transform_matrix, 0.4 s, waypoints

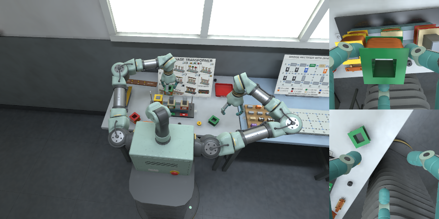R 333 -362 250, 0 0 -100, -100 -1 0, 72, tips 0 -44 147, 38 22 146, -38 22 147. L 507 23 212, 1 0 -100, 42 -91 0, 59, tips 0 39 146, 34 -20 147, -30 -18 146. Base. Camera -364 -79 1175, 58 9 -81, 11 -99 -3
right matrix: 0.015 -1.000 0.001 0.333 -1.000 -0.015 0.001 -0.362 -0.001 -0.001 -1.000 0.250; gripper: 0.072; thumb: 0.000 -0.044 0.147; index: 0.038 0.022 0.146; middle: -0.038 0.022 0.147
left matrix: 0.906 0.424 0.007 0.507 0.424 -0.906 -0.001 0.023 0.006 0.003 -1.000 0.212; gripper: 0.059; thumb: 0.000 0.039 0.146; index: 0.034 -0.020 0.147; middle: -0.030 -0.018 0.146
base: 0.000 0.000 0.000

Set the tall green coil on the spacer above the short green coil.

right matrix: 0.015 -1.000 -0.005 0.333 -1.000 -0.015 -0.004 -0.361 0.004 0.005 -1.000 0.251; middle: -0.039 0.022 0.147
left matrix: 0.870 0.493 0.006 0.487 0.493 -0.870 0.001 0.004 0.006 0.002 -1.000 0.188; gripper: 0.044; thumb: 0.000 0.024 0.142; index: 0.018 -0.005 0.141; middle: -0.017 -0.010 0.142
base: 0.000 0.000 0.001
